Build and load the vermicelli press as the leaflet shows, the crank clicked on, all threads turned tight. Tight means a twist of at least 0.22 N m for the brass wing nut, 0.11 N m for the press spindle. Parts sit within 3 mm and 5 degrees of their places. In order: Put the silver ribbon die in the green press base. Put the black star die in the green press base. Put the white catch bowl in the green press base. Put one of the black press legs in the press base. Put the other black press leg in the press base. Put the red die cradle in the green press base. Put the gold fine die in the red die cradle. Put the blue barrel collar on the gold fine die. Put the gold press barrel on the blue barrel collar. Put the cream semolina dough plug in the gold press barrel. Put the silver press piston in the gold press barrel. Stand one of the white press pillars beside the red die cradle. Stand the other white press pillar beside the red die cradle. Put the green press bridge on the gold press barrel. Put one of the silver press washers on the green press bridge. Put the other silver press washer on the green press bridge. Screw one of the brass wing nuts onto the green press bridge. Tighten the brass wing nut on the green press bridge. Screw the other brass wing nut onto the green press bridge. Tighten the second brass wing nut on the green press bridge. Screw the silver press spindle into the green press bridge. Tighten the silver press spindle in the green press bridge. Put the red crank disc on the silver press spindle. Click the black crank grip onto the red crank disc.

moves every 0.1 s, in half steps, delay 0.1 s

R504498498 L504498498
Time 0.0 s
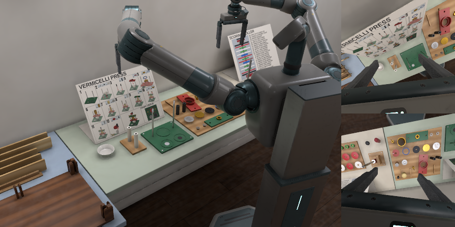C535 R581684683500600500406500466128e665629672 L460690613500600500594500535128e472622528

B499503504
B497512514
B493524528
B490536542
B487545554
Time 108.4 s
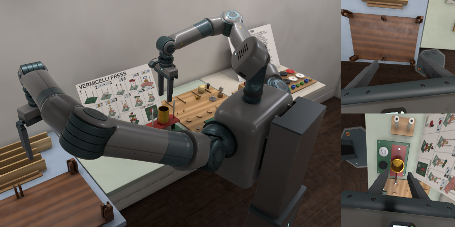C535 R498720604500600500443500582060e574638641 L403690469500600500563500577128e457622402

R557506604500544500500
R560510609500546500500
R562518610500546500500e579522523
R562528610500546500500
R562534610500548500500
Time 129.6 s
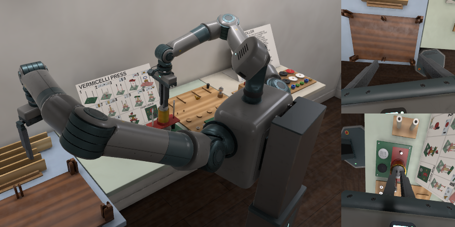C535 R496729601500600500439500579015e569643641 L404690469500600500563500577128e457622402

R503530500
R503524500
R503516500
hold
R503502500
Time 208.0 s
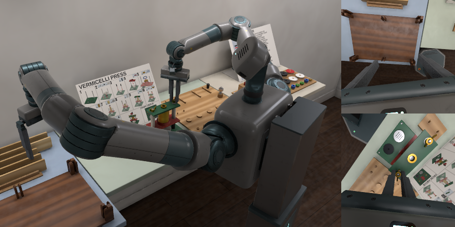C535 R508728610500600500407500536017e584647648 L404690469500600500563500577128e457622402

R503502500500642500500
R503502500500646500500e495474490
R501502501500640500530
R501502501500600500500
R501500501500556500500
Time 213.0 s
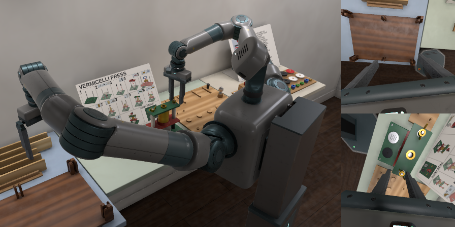C535 R512728610500600500419500558047e587646648 L404690469500600500563500577128e457622402

R546498480500482500500
R523498456501484499500
R505500445500484497500
R480500444499482499500
R461500454499482499500
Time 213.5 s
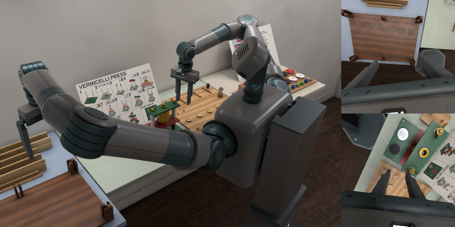C535 R519728607500600501412499548047e592645649 L404690470500600500563500577128e457622402

R454500479499482501500
R456498506499482501500
R470498535499482501500
R491500551500484500500e513510506
R504500547501488501500
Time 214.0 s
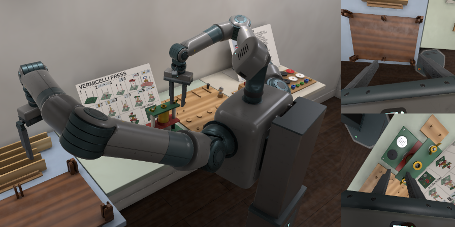C535 R511728603500600500407500536047e583646647 L404690469500600500563500577128e457622403

hold
hold
hold
R501498501
hold
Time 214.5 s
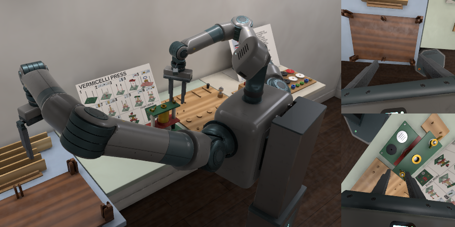C535 R511728609500600500405500531047e586647648 L404690469500600500563500577128e457622402

R497502503
R486506506
R480508507
R485506505
hold
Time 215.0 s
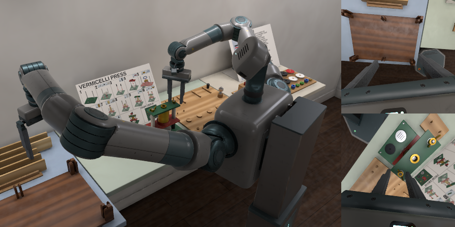C535 R509729610500600500405500531047e584647648 L404690469500600500563500577128e457622402

hold
hold
R503498500500500500460
hold
hold
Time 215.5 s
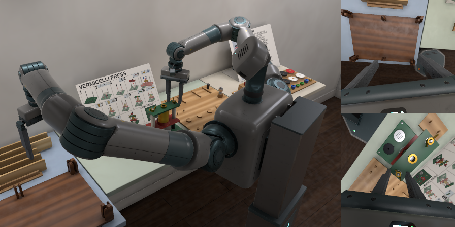C535 R508730610500600500405500531039e583648648 L404690469500600500563500577128e457622402

hold
R504500501500512500500
R503500500500532500500
R503500500500552500500
R503500500500566500500e498488496
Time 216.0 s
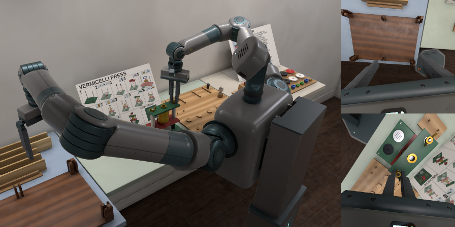C535 R508730610500600500407500537016e583647648 L404690469500600500563500577128e457622402

R503500500500574500500
R503500500500576500500
R503500500500578500500
R503500500500576500500e498486496
R504500501500578500500
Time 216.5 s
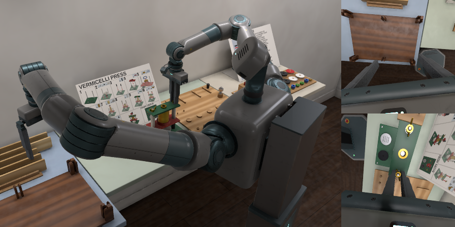C535 R508730610500600500436500577016e583645647 L404690469500600500563500577128e457622402

R504500501500578500500
R503500500500566500500
R503500500500542500500
hold
hold
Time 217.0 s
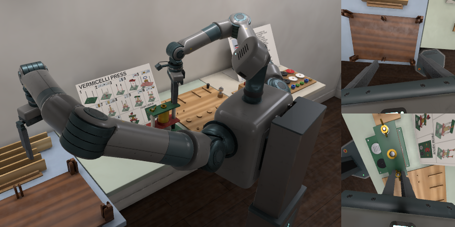C535 R508730610500600500478500597016e583643646 L404690469500600500563500577128e457622402

hold
hold
R503500500500504500530
hold
hold
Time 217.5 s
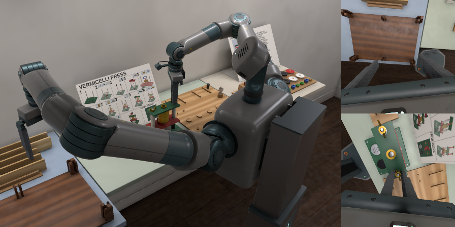C535 R508730610500600500481500598037e583643646 L404690469500600500563500577128e457622402

hold
hold
hold
R504480501
R504462504500498500500
R513442512500492500500
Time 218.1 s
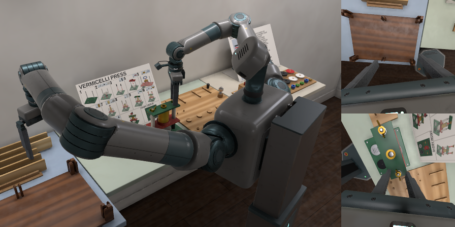C535 R508729610500600500482500598047e583642646 L404690469500600500563500577128e457622402

R525438526500482500500e538478500
R548460554500466500500e567500513
R569492579499452501500e592526524
R587520598500442500500e606546529
R591532605500436500500
